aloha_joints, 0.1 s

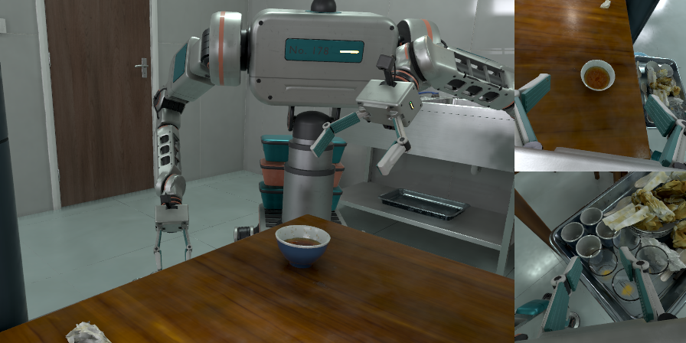R joints -51 31 1 111 -130 -2 -26, 257 -397 530, 75 16 -64, 20 -98 0, 64. L joints 81 30 -71 111 -142 73 6, 619 -22 922, 44 -58 -68, -80 -60 0, 144. Torso joints 207. Camera 1373 -194 1093, -97 2 -25, 1 100 3
[1.412, 0.517, -1.237, 1.934, -2.471, 1.266, 0.110, 1.00, -0.896, 0.550, 0.025, 1.938, -2.272, -0.035, -0.460, 0.44, 0.207]

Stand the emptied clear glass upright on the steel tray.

[1.412, 0.517, -1.237, 1.935, -2.471, 1.266, 0.111, 1.00, -0.906, 0.552, 0.028, 1.947, -2.247, -0.040, -0.482, 0.44, 0.207]
